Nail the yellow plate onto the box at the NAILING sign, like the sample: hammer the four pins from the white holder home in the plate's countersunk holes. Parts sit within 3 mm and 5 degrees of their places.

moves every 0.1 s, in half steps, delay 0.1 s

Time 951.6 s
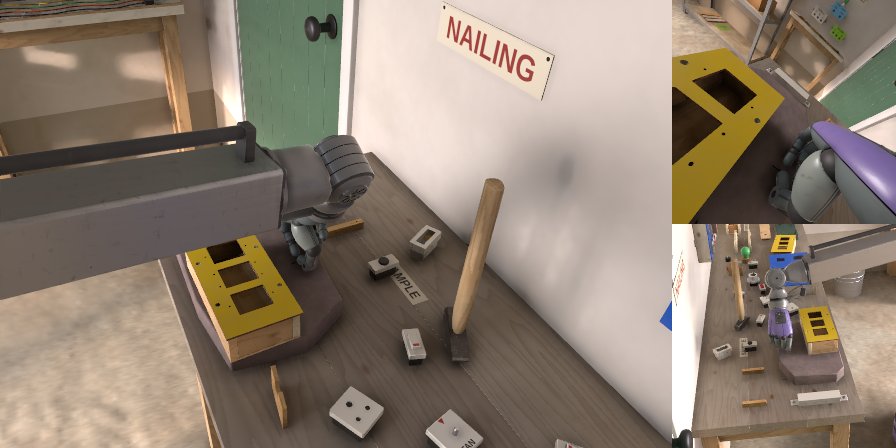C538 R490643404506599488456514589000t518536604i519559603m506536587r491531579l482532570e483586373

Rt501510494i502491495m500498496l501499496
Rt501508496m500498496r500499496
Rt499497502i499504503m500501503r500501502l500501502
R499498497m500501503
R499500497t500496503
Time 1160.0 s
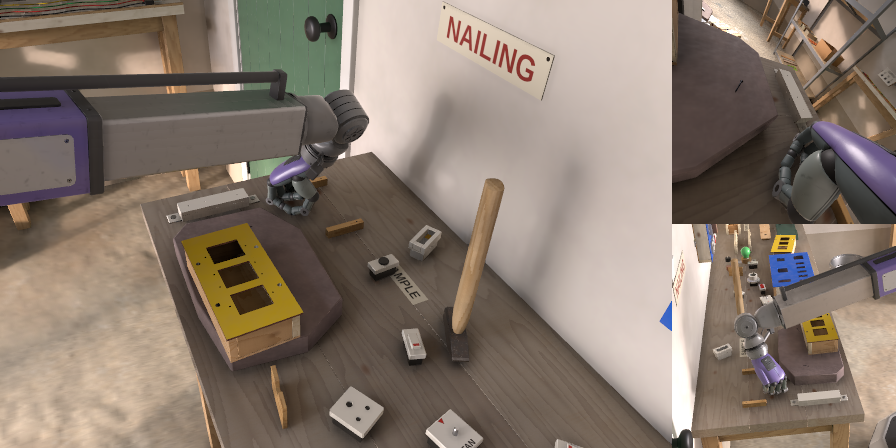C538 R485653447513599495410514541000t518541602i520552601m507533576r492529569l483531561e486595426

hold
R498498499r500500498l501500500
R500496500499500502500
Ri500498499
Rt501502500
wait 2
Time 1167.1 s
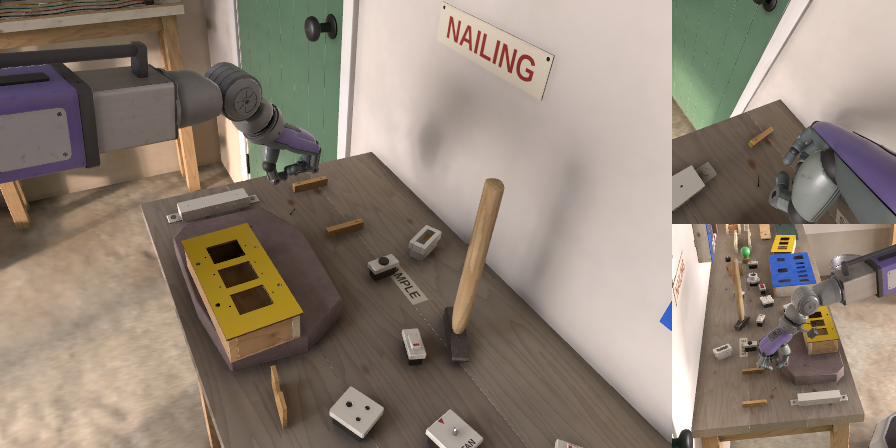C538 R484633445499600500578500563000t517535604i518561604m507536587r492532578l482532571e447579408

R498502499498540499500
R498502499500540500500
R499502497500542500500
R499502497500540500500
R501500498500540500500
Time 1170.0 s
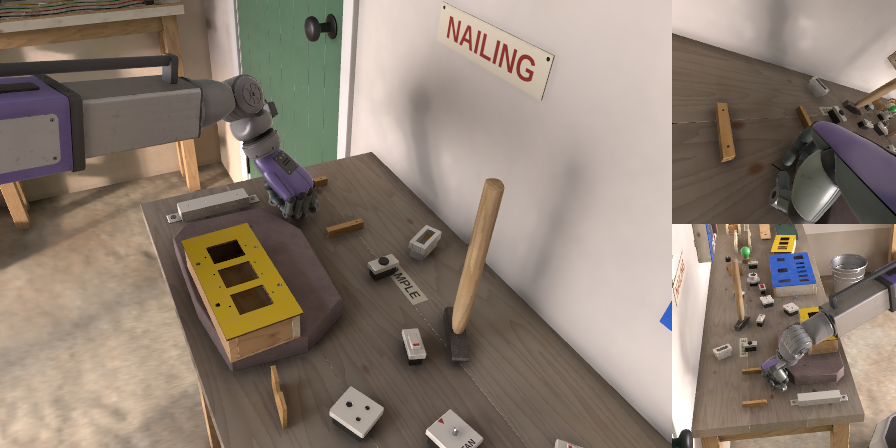C538 R484651445487599506590514459000t517535604i518561604m507536587r492532578l482532571e447593432

hold
hold
R501498498
hold
R501498498
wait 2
R498500499
R498504499
R499506497
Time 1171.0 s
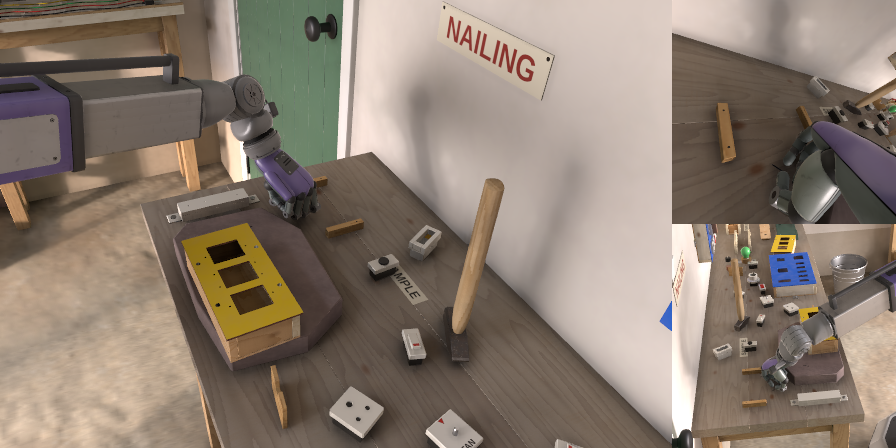C538 R484652446487599506590514459000t517535604i518561604m507536587r492532578l482532571e447593432

R501504498
R501502498
hold
hold
R499502497
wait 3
R498502499
Ri499501502
hold
Ri499502502
hold
Ri499502502
hold
Rt500501500i500500501
Ri500499500
Rt501505498i501496498m500499498r500499497l501500498
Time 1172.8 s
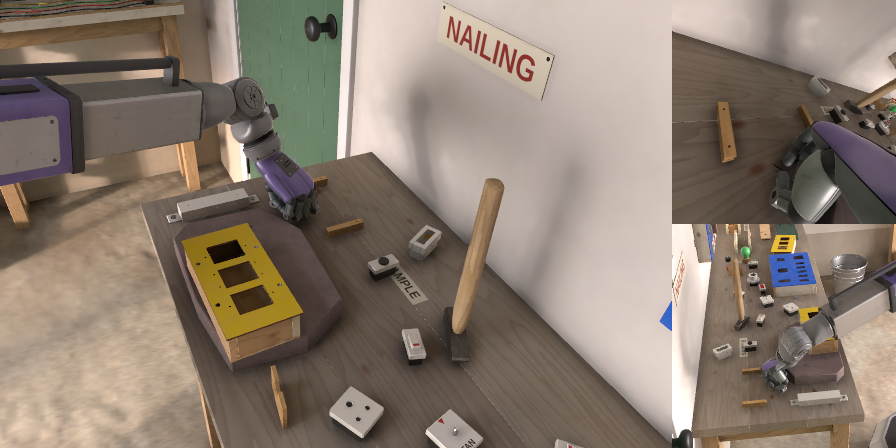C538 R484653446488599506590514459000t517536604i519560603m507536587r492532578l482532571e447593432

Rt501509495i501493496m500498496r500499496l502499496
Rt501510495i501492496m500498496r500499496
R499500497m500498496r500499496l502499496
R499500497t499496502i499505503m499501503r499501503l500501502
R499502497t499495503m500501503r499501503l500501502
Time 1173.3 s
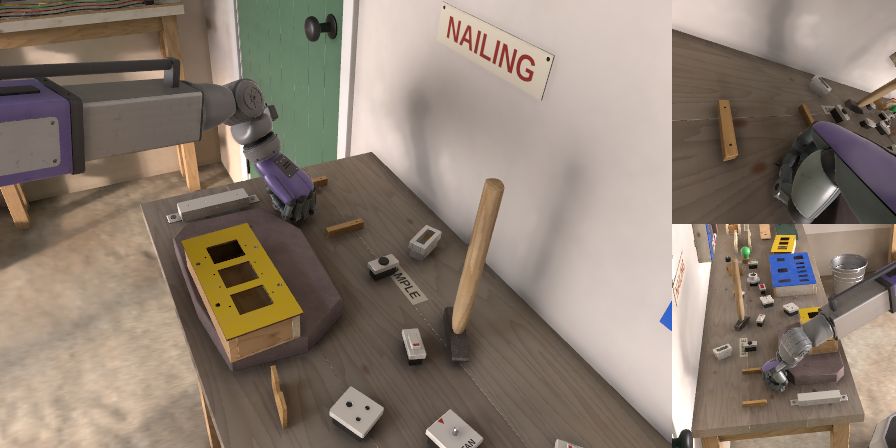C538 R484653446487599506590514459000t518543600i520554601m507534582r492530574l483531566e447594432

Rm500501503
R499504497t500496503m500501502r500500501l500501502
Rt500496504i499504503l500501502
Rt500496504
R501502498t500496504l500500502
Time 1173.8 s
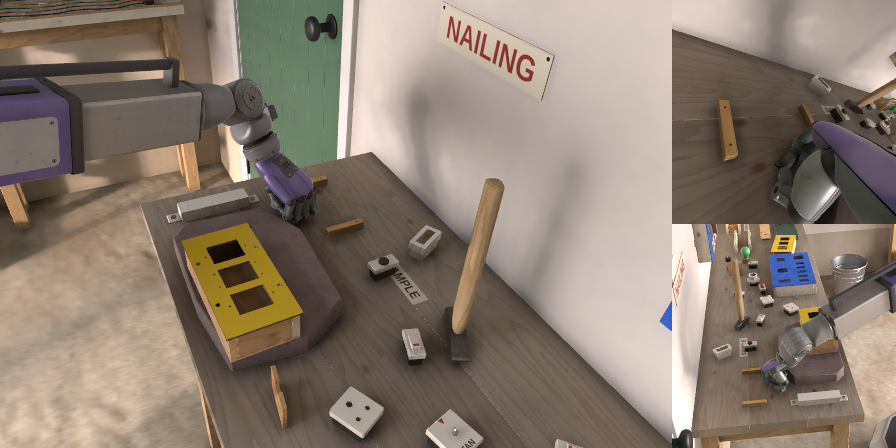C538 R484653446487599506590514459000t518540602i519556602m506536586r491531578l482532569e447594432

Rt500496504i499505503
Rt500496504i499505503
Rt500496504i499504503
Ri499504503
Rt500496504i499504503
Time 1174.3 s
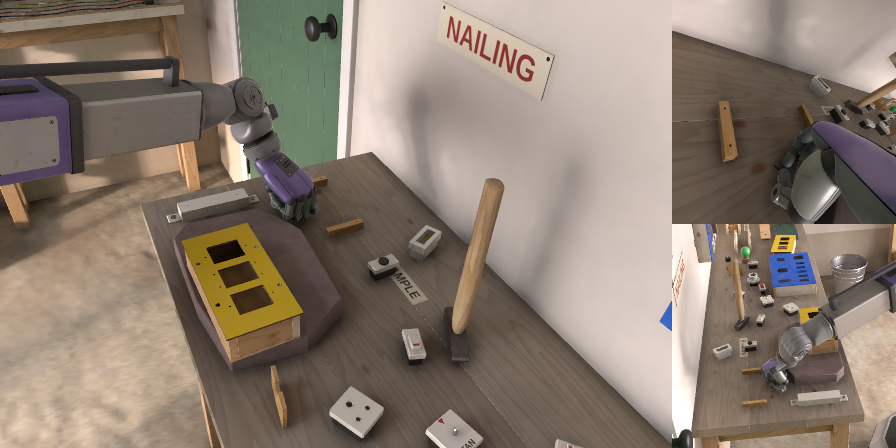C538 R484653446487599506590514459000t518537605i519558603m506536587r491531579l482532570e447594432

R499504497t500500501i499504504
hold
Ri499505504
Rt500501500
Rt500504499i500499501
R499504497t500505499i500497500
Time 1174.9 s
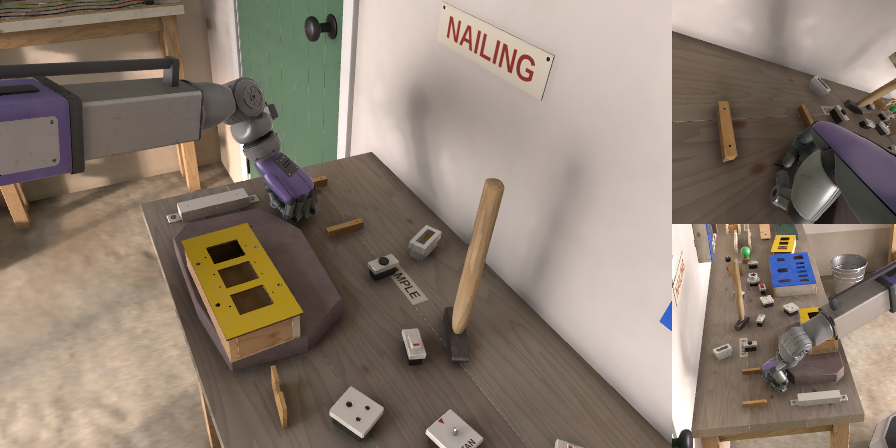C538 R484653446488599506590514459000t518537605i519557603m506536587r491531579l482532570e447594432

Ri500496499
hold
Ri500498500
Rt500501500
Rt500502500
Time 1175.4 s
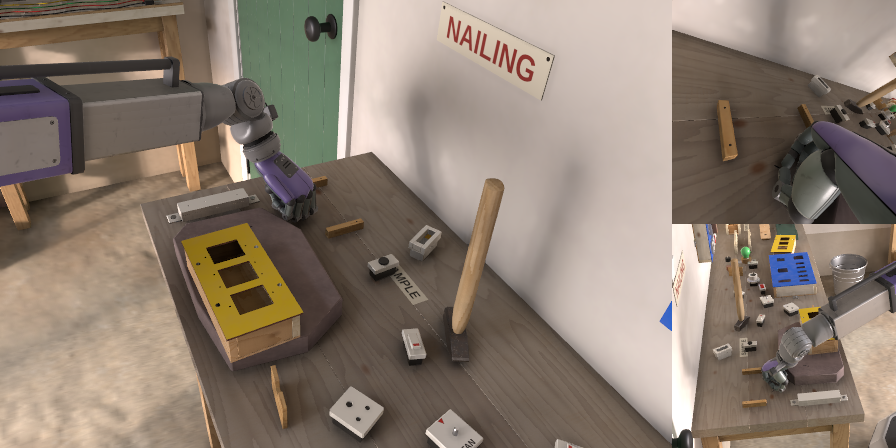C538 R484653446487599506590514459000t518541604i520554603m506536587r491531579l482532570e447594432

hold
hold
Rt500499499i500498499r500500499
Rt501502498i501496498m500499497r500499497l501500498
Rt501504496i501494496m500498496r500499496l501499496
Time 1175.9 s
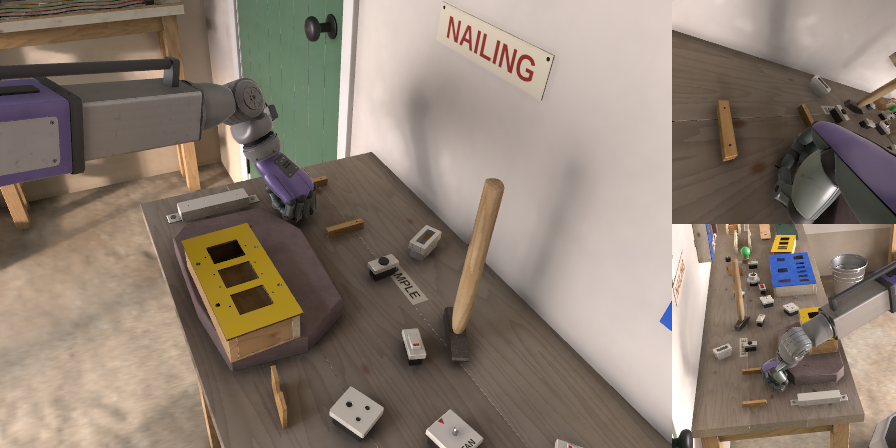C538 R484653446487599506590514459000t518541603i520553602m506536587r491531579l482532570e447594432

R498502499t501505497m500498496r500499496l502499496
Rm500498496r500499496l502499496
R501502498t500503499i500497498m500498496r500499496l501499496
Rm500499496r500499496
Rr500499496l500500498
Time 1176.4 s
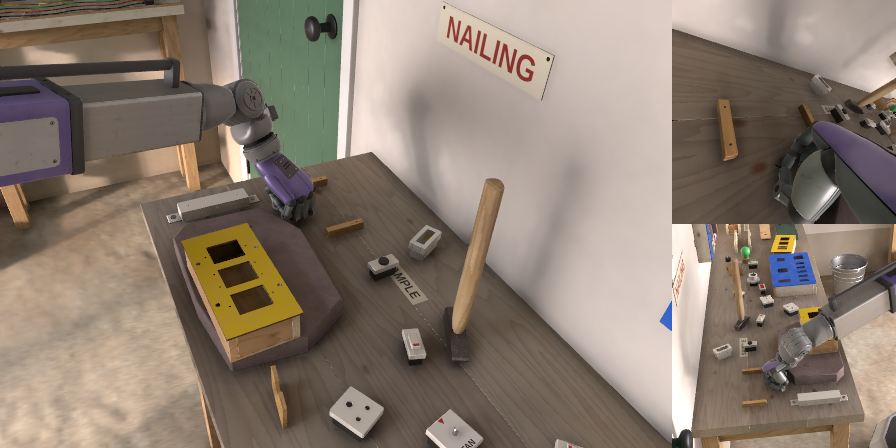C538 R484653446487599506590514459000t517541602i520552601m507533580r491530573l484530563e447594432

Rm500500498r500499496
R499502497m500500498r500500497
hold
Rr500500498
hold
Rr500500498
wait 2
R499498497m500501501r500501499l500501502
Rm500501502r500501501l500501503
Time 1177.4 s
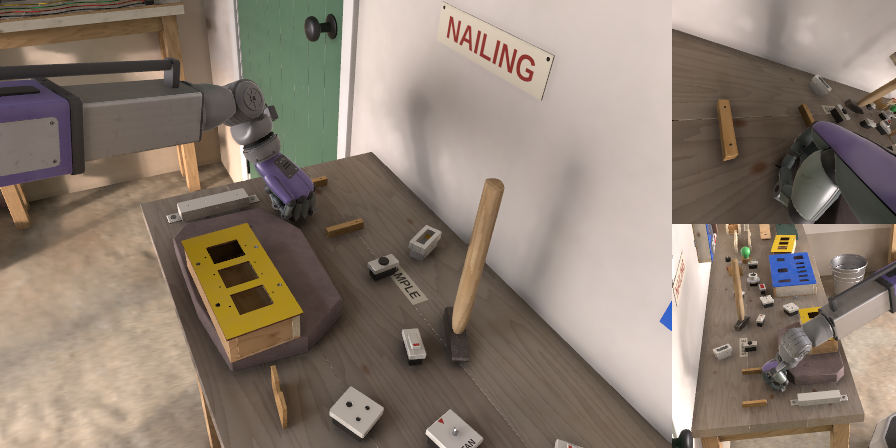C538 R484653446487599506590514459000t517541602i520552601m507533577r492529570l483531561e447594432

Rm500501503l500501504
Rr500500501
Rt501504498i501496498
Rt501505498r500500499
Ri501495497m500500499r500500498l501500500
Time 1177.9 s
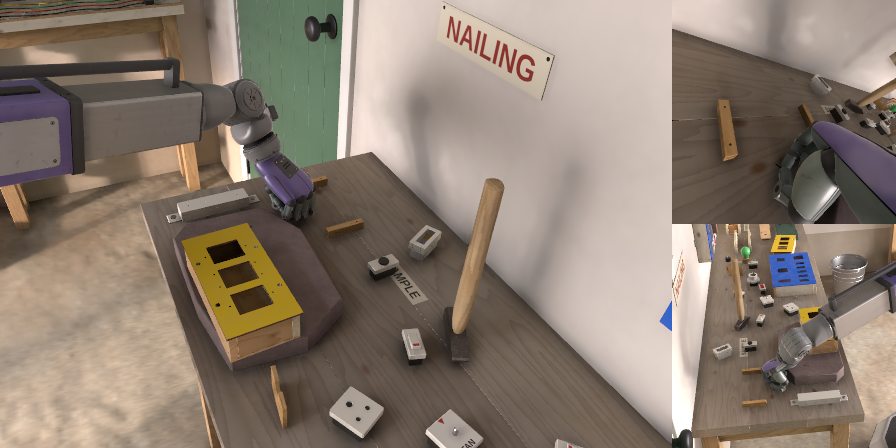C538 R484653446487599506590514459000t517541603i520552601m507534580r492530573l483531564e447594432

Rt500504499i500497498
Rt500503499m499500500r500500499l500500501
Rm500500501
Rl500500502
Rm500500501r499500500
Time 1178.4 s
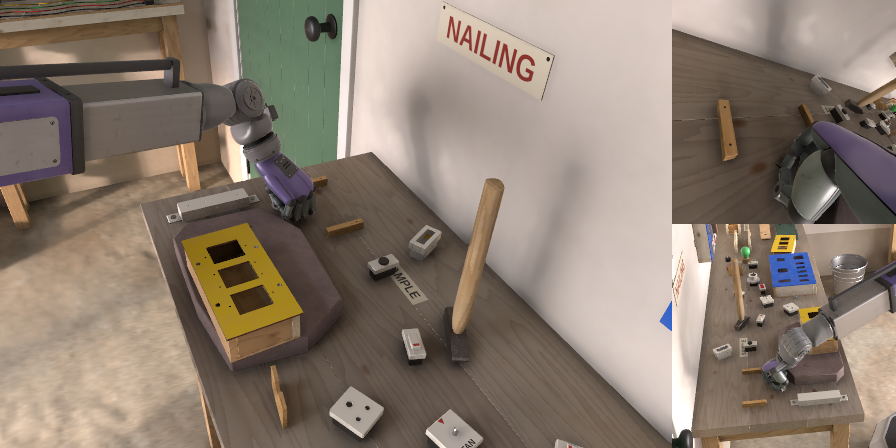C538 R484653446487599506590514459000t517541603i520552602m506534580r492530572l482531564e447594432

R499494497
R499490497m500501501
R501488498
R500490500t501504498r500500499
Rt501505497i501496497m500500499r500500498l501500500
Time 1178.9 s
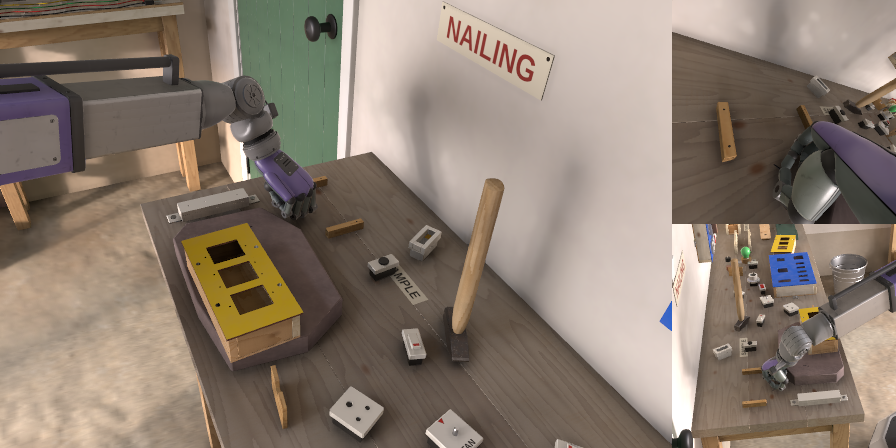C538 R484652446487599506590514459000t517541603i520552602m507534581r491530573l482531565e447593432

Rt501506497i501495497
R499498497m500499498r500499497l501500499
Rt501507496i501494496
Rt501505497i501496497m500499496r500499496l501500497
Rt500501500i500500499m500499496r500499496l501500497
Rl501500498
Rt501500500m500500499r500500498l501500501
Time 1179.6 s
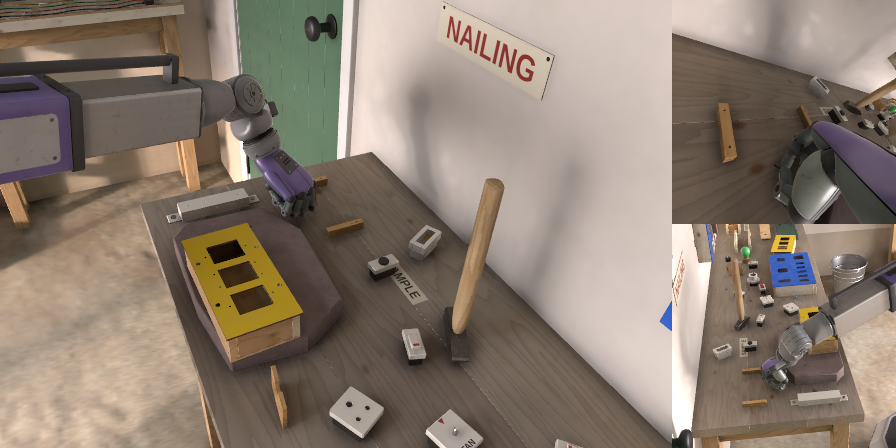C538 R484652446487599506590514459000t517541603i521552602m507533577r492529570l483531562e447593432

Rt500500499m500500501r500501500
Rm500500502l501501502
Rt500501499
R499494497t501500500i500501501m500501503r500500502l500500502
R499490497t500497501i499505502m500501503r500501503l500500502
R499488497t500495501i499508503m500501503r499502505l500500506
R499488497t500495501i499507502m500501503r499502504
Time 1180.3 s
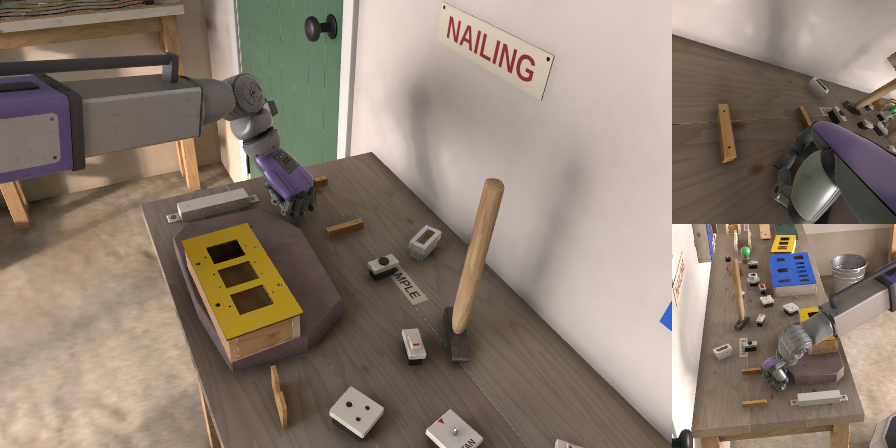C538 R484651446487599506590514459000t518540603i520554602m507534579r492530571l482531563e447592432

Rm500501503l500500505
Rt500499500m500501503r500500502l500501502
Rm499501503l500501502
Rm499501503r500500501l500501502
Rm500501503r500500501l500501502
hold
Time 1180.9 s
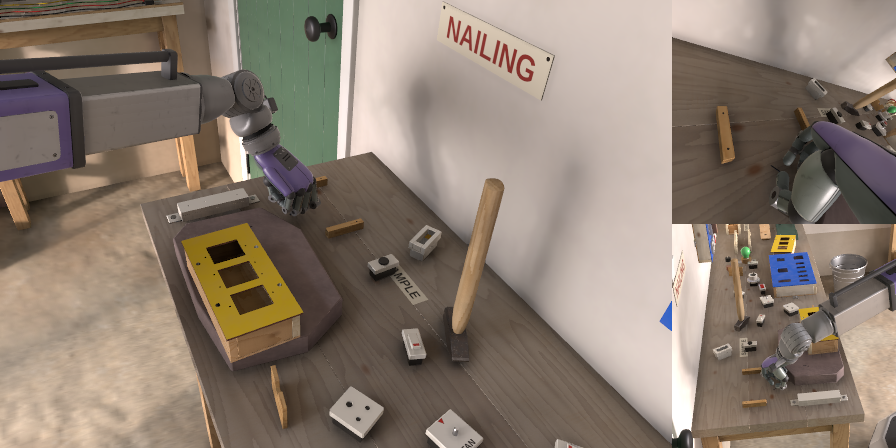C538 R484650446487599506590514459000t517535604i519561604m506536585r491532578l482532570e447591432

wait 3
R501502496500502500500
R499506494
R499508494500504500500
R499508494
hold
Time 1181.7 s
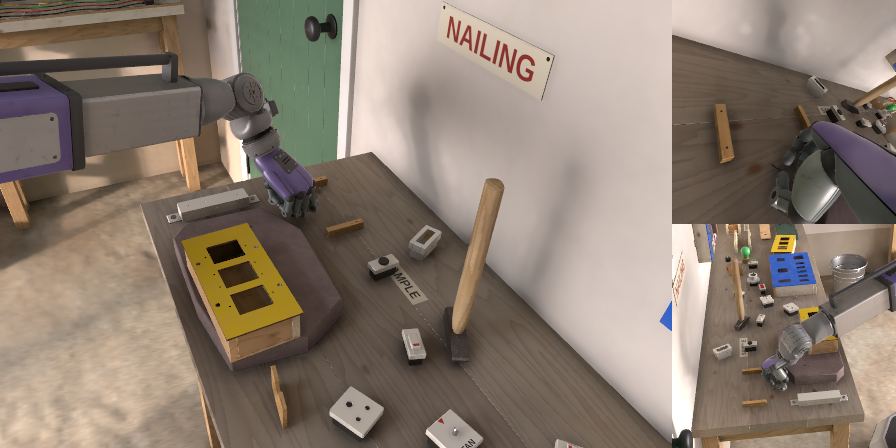C538 R483651445487599506589514457000t517535604i519561604m507536586r491532578l482532570e447592432

hold
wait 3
R499502497
R499504497
R499506497
R499504497
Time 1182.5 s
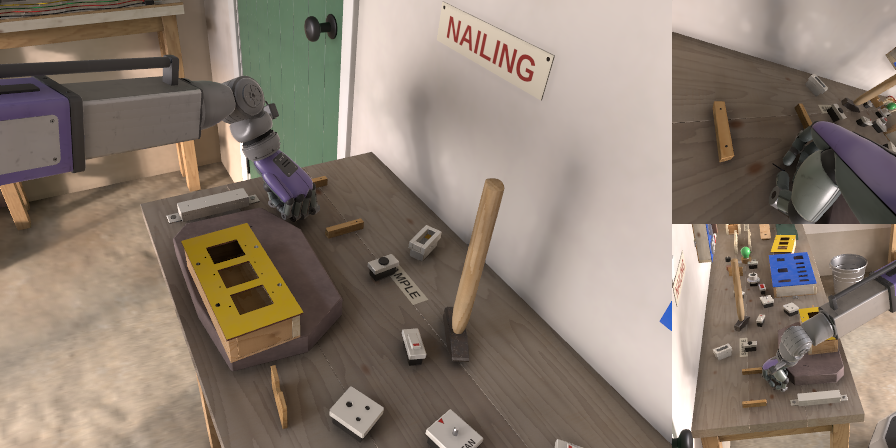C538 R483652445487599506589514457000t517535604i519561604m507536586r491532578l482532570e447593432

R499504497
hold
Ri499501501
Ri499501502
hold
hold
hold
Ri499502503
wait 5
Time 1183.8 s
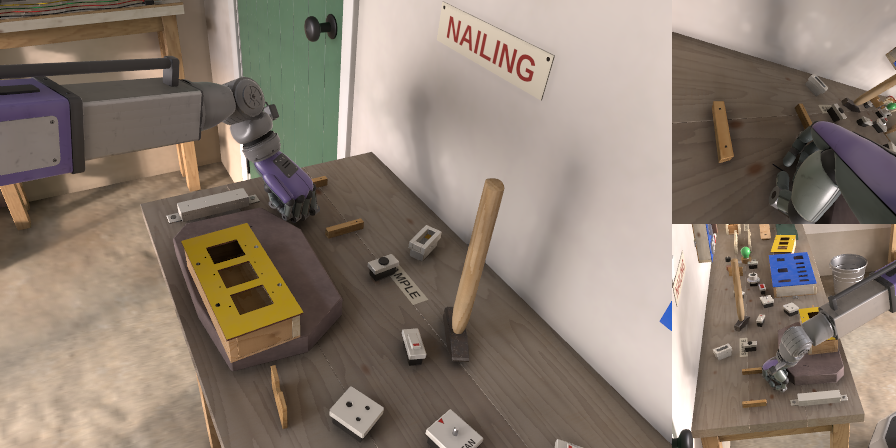C538 R484652445488599506589514457000t517535604i519560604m507536586r491532578l482532570e447593432

hold
Ri499503503
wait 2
Rt500502500i500501501
R498502499t500503499i500498499r500499499l501500500
Rt501506497i501494497m500499496r500499496l501500497
Rt501509495i502492495m500498496l502499496
R499500497m500498496r500499496
R499500497t499498501i499504502m499501503r500500502l500501502
R499502497l500501502
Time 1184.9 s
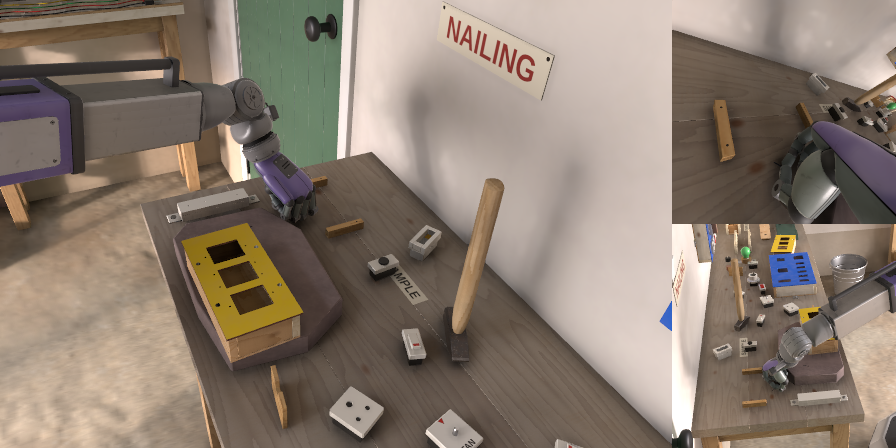C538 R483653445487599506589514457000t518543601i520554600m507534582r491531575l483531566e447594432

R499502497t500496503m500502504
R499502497t500498502i499503502l500501502
Ri499503503
R499502497t500499501i499504504l500500502
hold
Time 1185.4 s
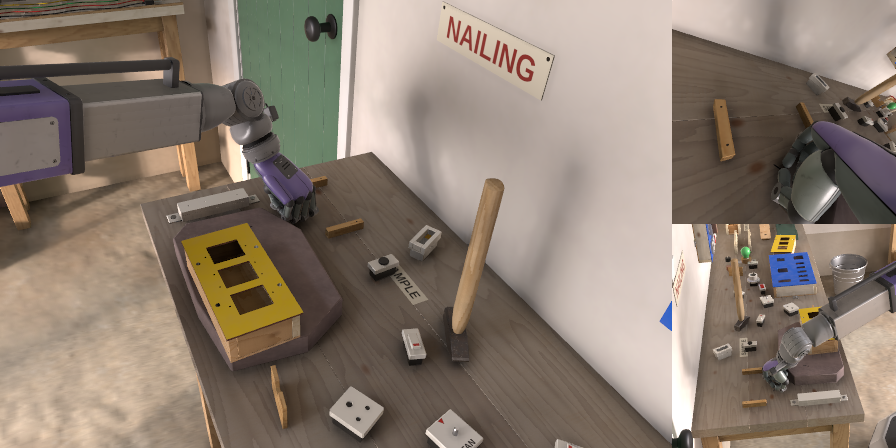C538 R483653445488599506589514457000t518539603i519556602m507536586r491531578l482533569e447594432

Ri499505504
Rt500499501
Ri498506504
Ri498506505
R499504497
Rt500501501i499502503
R499504497t500505500i500497501
Ri500497500
R499502497
hold
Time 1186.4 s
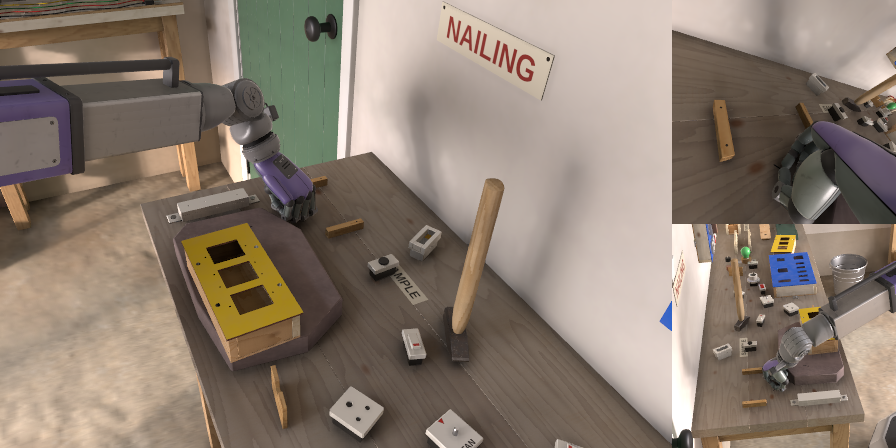C538 R483653445488599506589514457000t517541604i520554602m507536587r491531578l482532570e447594432

R499502497i500499500
Rt500497500
Rt501500499i501497499m500500499r500500498l500500499
Rt501503497i501495497m500498496r500499496l501499497
Rt501505497i501494497l502499496
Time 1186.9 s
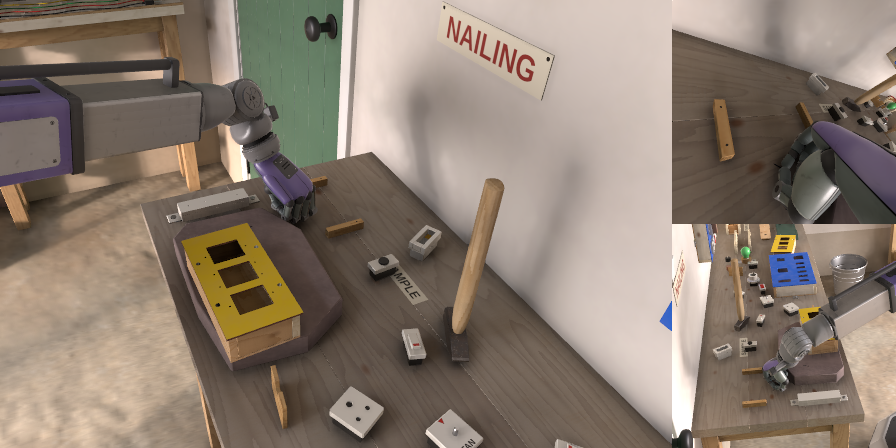C538 R483653445487599506589514457000t518541603i520553602m507536586r491531578l482532570e447594432

Rt501506497i501495497m500498496r500499496l502499496
Rt501505498m500498496r500499496l502499496
R499502497t500503499i500497498m500498496r500499496l501499496
Rt500503499m500499496r500499496
Ri500497498m500499496r500499496l500500498
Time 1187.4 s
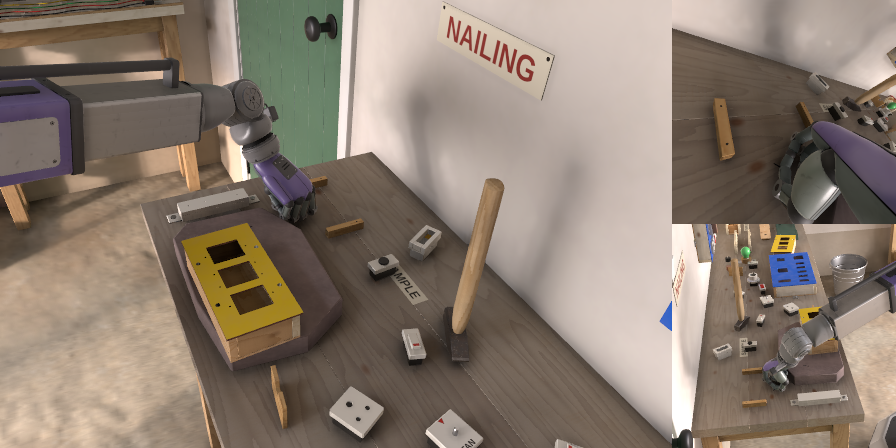C538 R483653445487599506589514457000t518542602i521551601m507533580r492530573l484530563e447594432

Ri500497499m500500497r500500496l500501499
Rl500501500
R501502498
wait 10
R499498497
R499498497500502500500
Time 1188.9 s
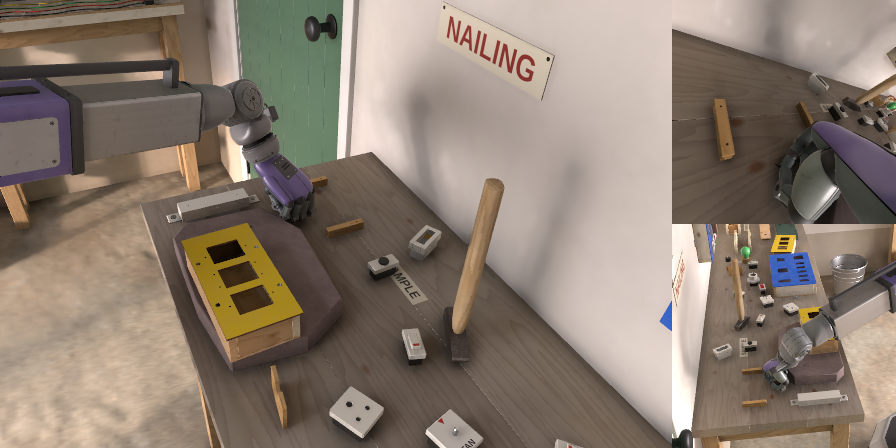C538 R483653445488599506589514457000t518542602i520551602m507533576r492529569l483531561e447594432

hold
hold
hold
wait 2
R501496498
R501494498
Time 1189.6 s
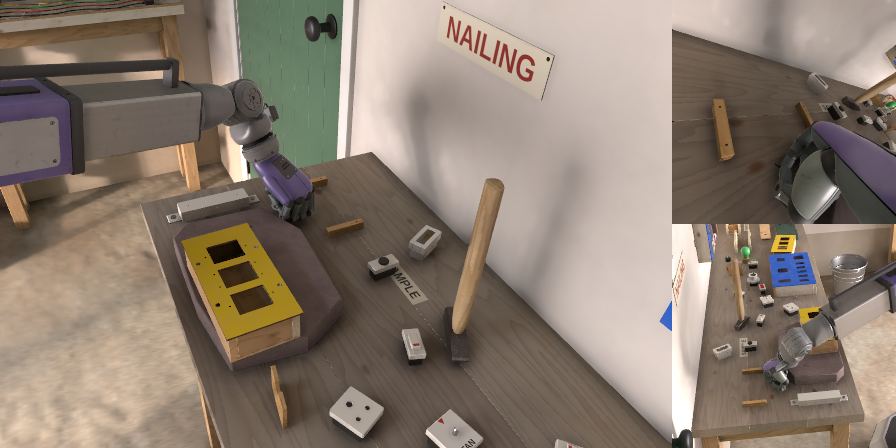C538 R483653445488599506589514456000t518542603i520551602m507533576r492529569l483531561e447594432

R499492497
R499492497502498501500i501497497
Rt501504498m500500499r500500497
Rt501503499
Rr500500498
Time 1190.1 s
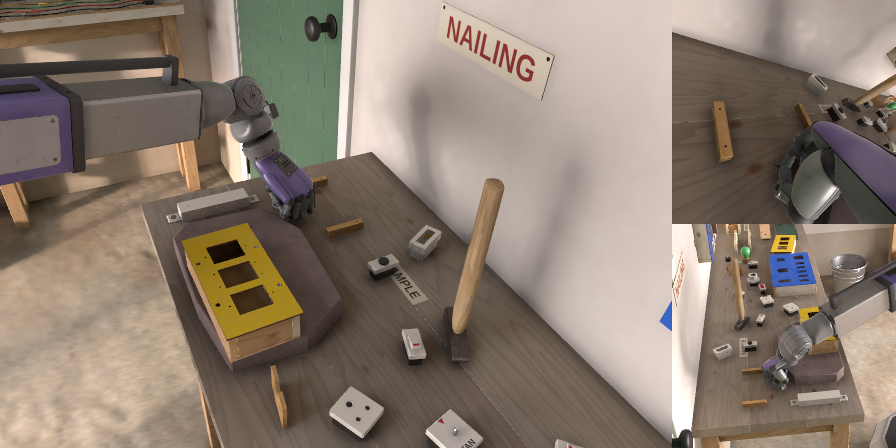C538 R483652445487599507589514457000t518542603i520552602m507533576r492529569l483531561e447593432

Rt500504498i500496497r500500498
Ri500495497m500500499r500500497l501500500
Rt501505498m500500497r500500496l501500499
hold
Rt501505497i501494496m500500497r500500496l500500498
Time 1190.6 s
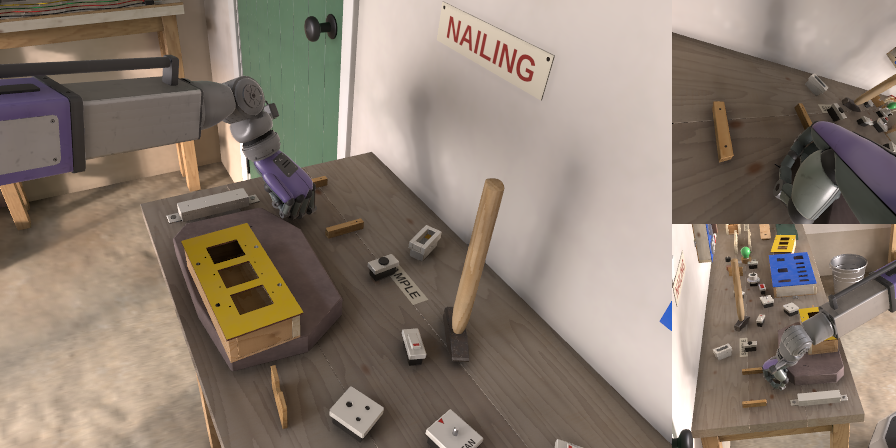C538 R483652445487599507589514457000t517543603i520552602m507533573r492529567l483531559e447593432

hold
Rt501506496i501493495m501500500l500500501
Rm500500503r499500500l501500503
Rt500502499i499497497m500501505r499500503l501500505
Rm499501506r499501504l500500506
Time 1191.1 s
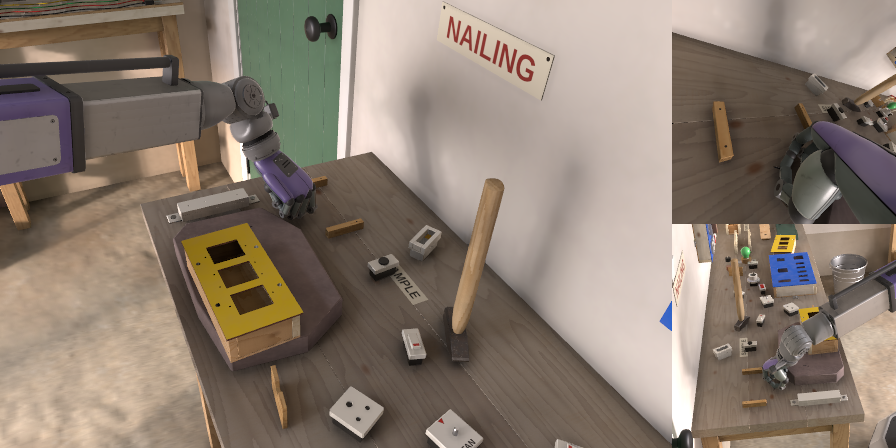C538 R483652445487599507589514457000t517543602i521551603m507533573r492529566l483531559e447593432

Rm500501505r500501504l500501506
Rm500501504r500501503
Rm500501503
Rl501500502
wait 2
R499486497
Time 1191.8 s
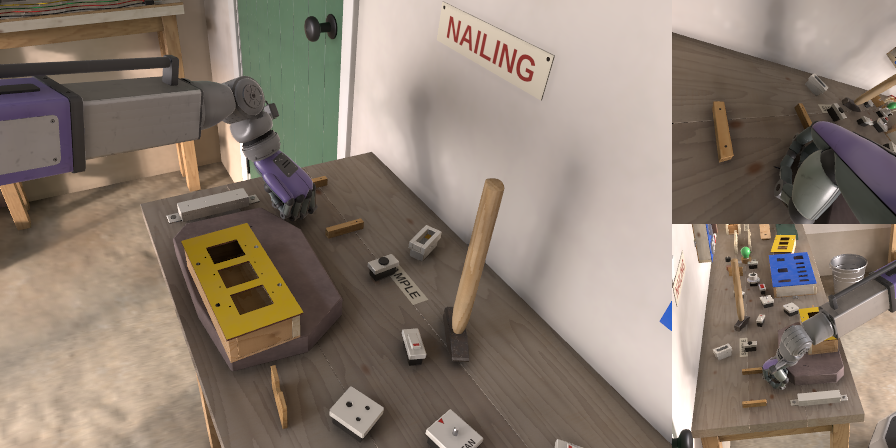C538 R483652445487599507589514457000t517543602i521552602m507534581r492530573l483531565e447593432

R499472497
R499454497
R499444497
R499442494500498500500
R500442486500494500500
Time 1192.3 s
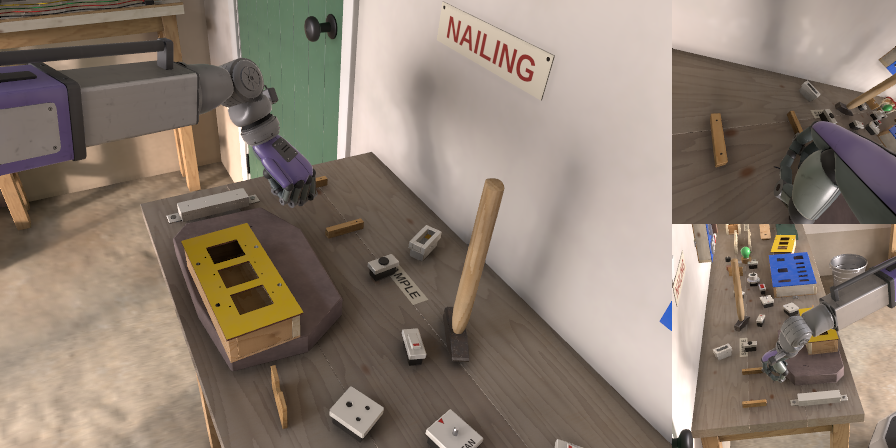C538 R483643445487599507589514457000t517543602i521552602m507534581r492530573l483531565e447587431

R500452464500482500500
R500460442500472500500
R498470430500466500500
R498472427500464500500
R498472427500462500500
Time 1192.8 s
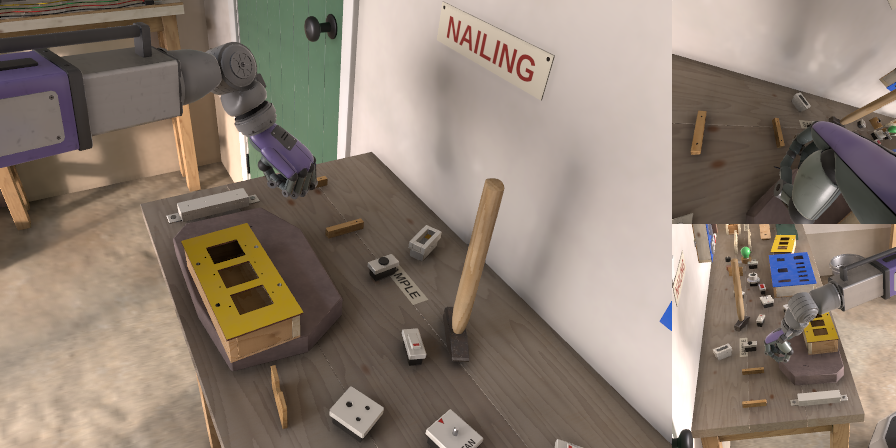C538 R483633434486599504596515475000t517543602i521552602m507534581r492530573l483531565e445577419

R500474428500464500500
R500480442500470500500
R499486458500480500500
R500492478500490500500
R499496490
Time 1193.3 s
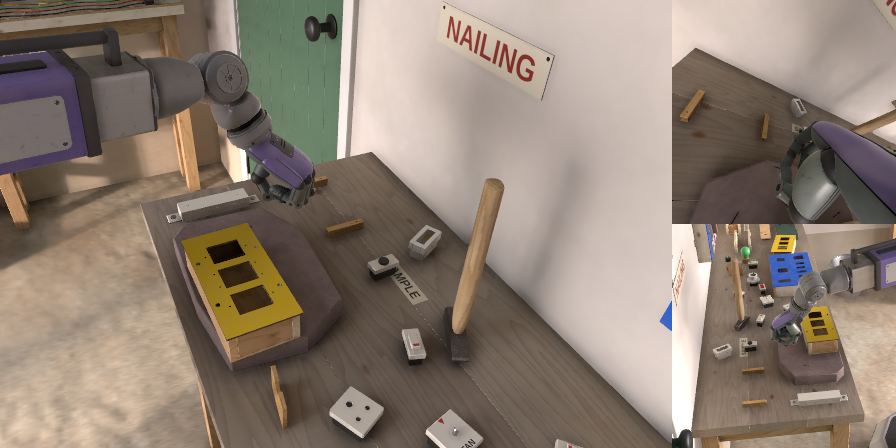C538 R483628420485599500599515500000t517543602i521552602m507534581r492530573l483531565e443573401

hold
hold
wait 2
R500498500
R502498501 B499499500
R502498504 B498498500
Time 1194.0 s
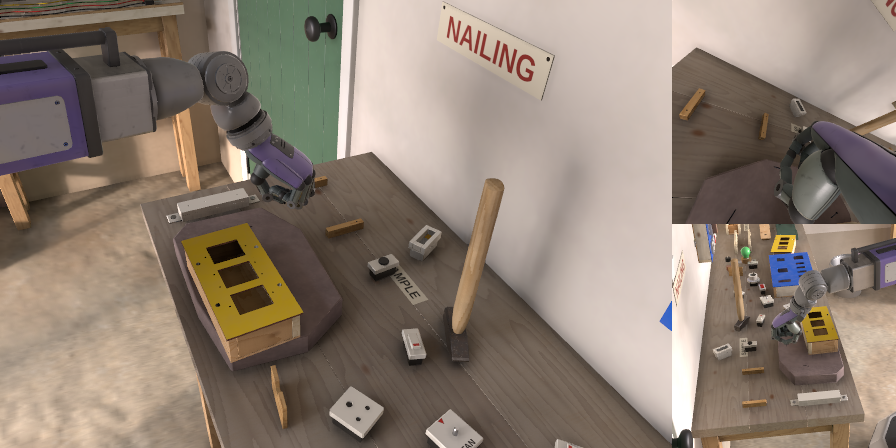C538 R483628420485599500599515500000t517543602i521552602m507534581r492530573l483531565e443572400

R502498504 B497497500
R503498507 B496496500
R503498509 B496496500
R504498512 B495495500
R506498513 B494494500
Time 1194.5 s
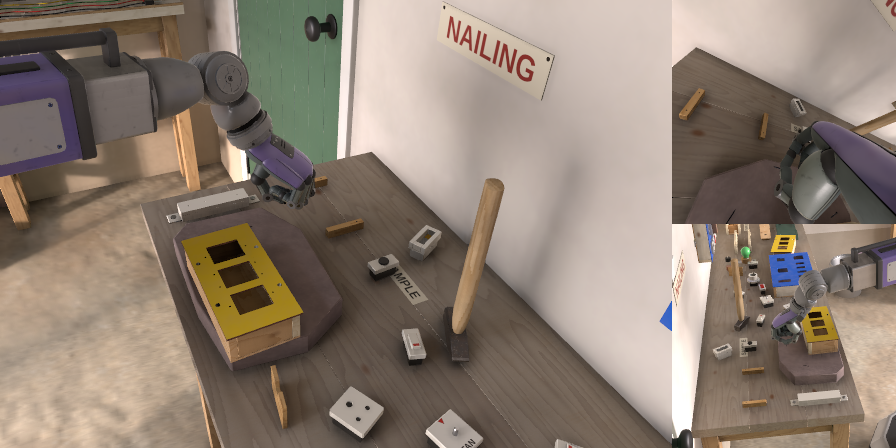C538 R483628419485599500599515501000t517543602i521552602m507534581r492530573l483531565e443572399

R505498515 B493493500
R506498516 B493493500
R506498520 B493493500
R507498522 B492492500
R509498523 B491491500
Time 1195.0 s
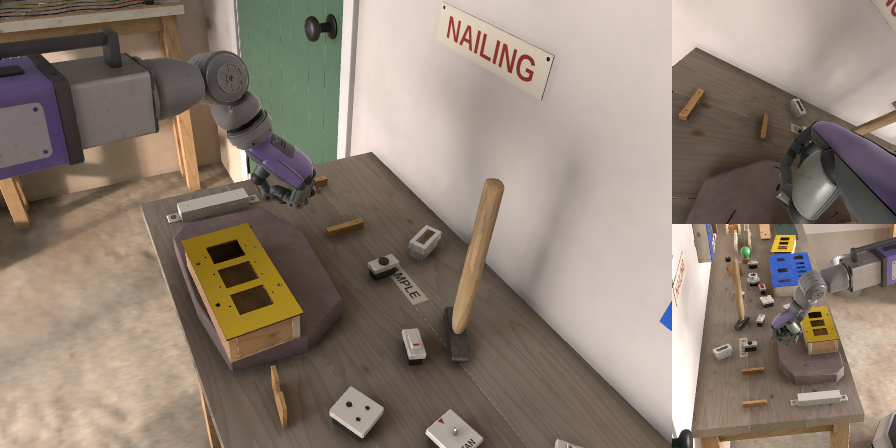C538 R483628420485599500599515500000t517543602i521552602m507534581r492530573l483531565e444572399

R509498523 B490490501
R510498525 B490490501
R508498527 B489489500
R510498528 B489489500
R510498528 B488488500
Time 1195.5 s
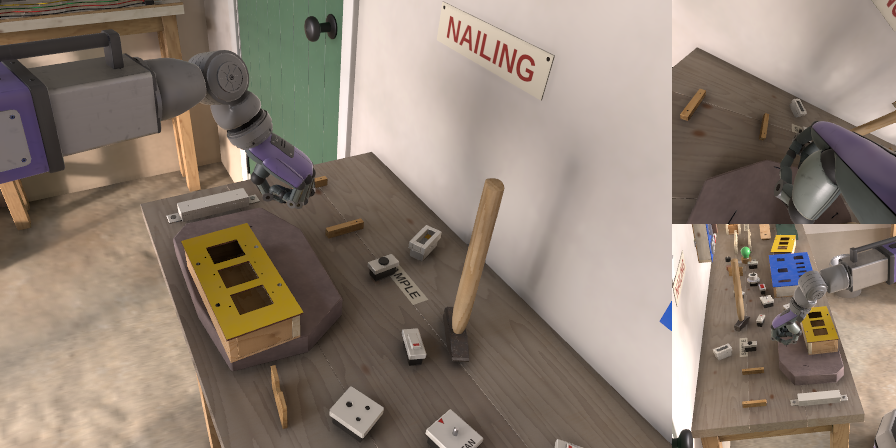C538 R483628420485599500599515500000t517543602i521552602m507534581r492530573l483531565e444572399

R511498531501498498500 B488488500
R511498531 B488488500
R511498531 B488488500
R512498532 B487488500
R511498534 B487487500
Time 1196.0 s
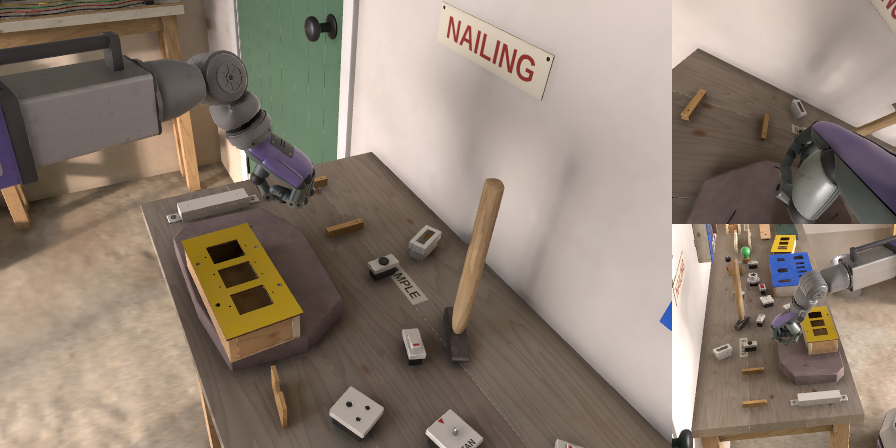C538 R483628420486599500599514501000t517543602i521552602m507534581r492530573l483531565e444573398

R510498533 B487487500
R510498533 B487487501
R512498532 B487487501
R512498532 B487487500
R512500532 B487487500
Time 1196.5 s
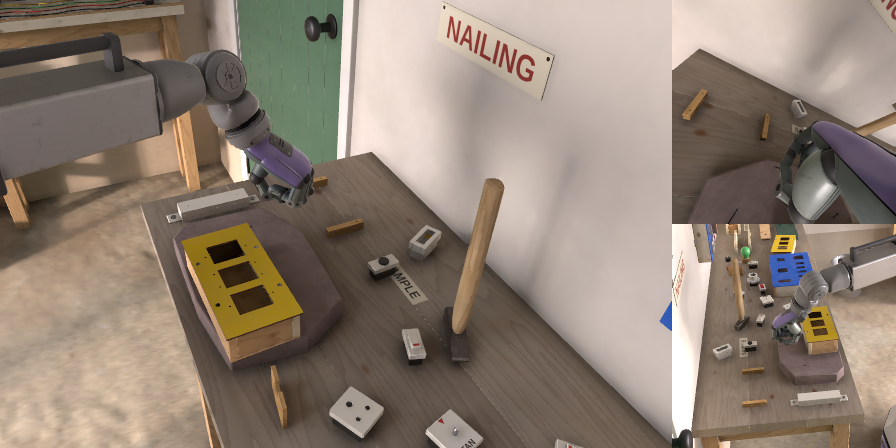C538 R483628420486599500599514502000t517543602i521552602m507534581r492530573l483531565e444573398

R510498533 B487487500
R510496533 B488488500
R510498533 B488488500
R511498531 B488488500
R512498529 B488488500
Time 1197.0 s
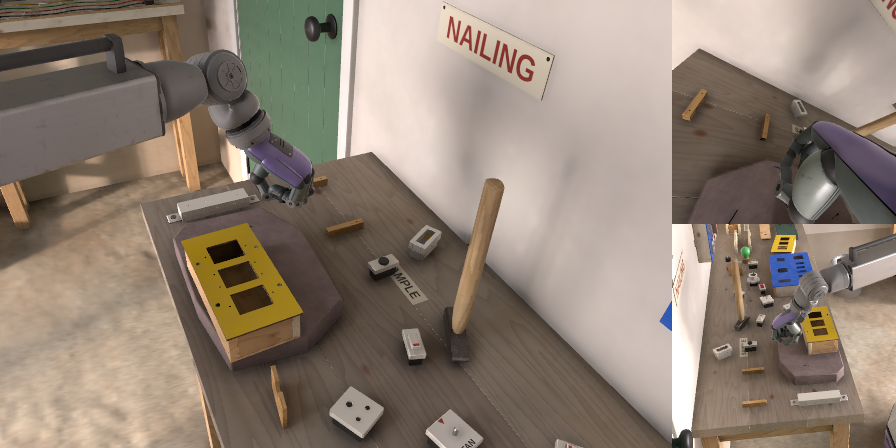C538 R482628420486599500599514502000t517543602i521552602m507534581r492530573l483531565e445573398

R511496527 B488488500
R510498525 B489489501
R508498527 B490490500
R508498524 B491490500
R508498524 B491491500
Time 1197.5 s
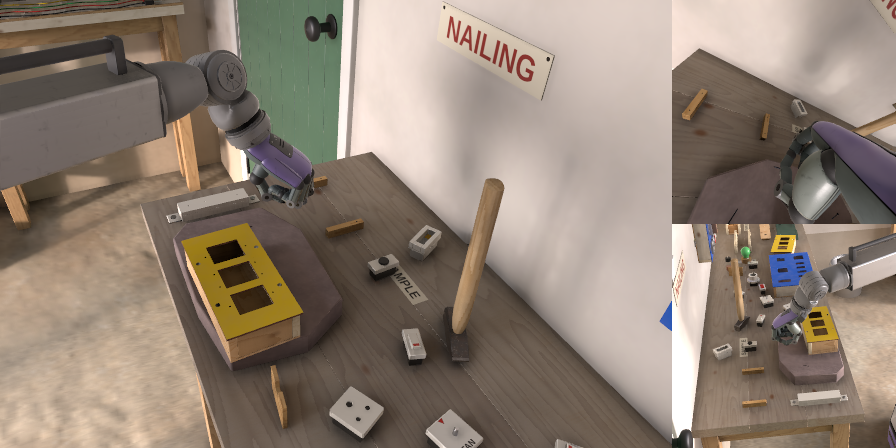C538 R483628420486599500599514501000t517543602i521552602m507534581r492530573l483531565e445573397

R507498522 B491491501
R507496519 B491492500
R505498518 B492492500
R506496513 B493493500
R505498515 B494494500
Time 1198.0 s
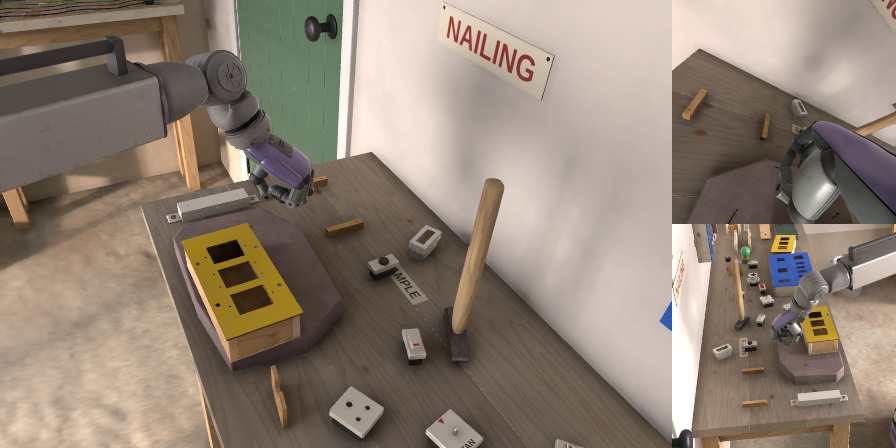C538 R482628420486599500599514502000t517543602i521552602m507534581r492530573l483531565e445573397

R504498512 B495495500
R503498509 B496496500
R503498507 B496496500
R504496505 B497497500
R502496504 B498498500
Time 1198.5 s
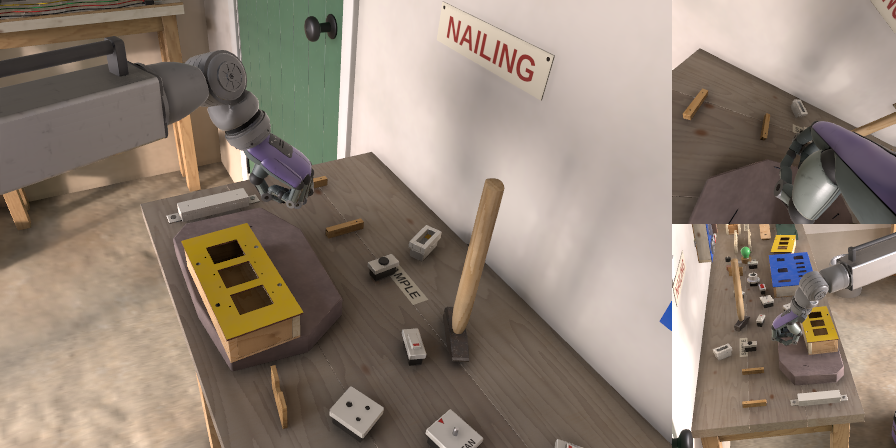C538 R482628420486599500599514502000t517543602i521552602m507534581r492530573l483531565e445573397

B499499500
hold
hold
hold
R499494494498492496500
R499490490496482495500
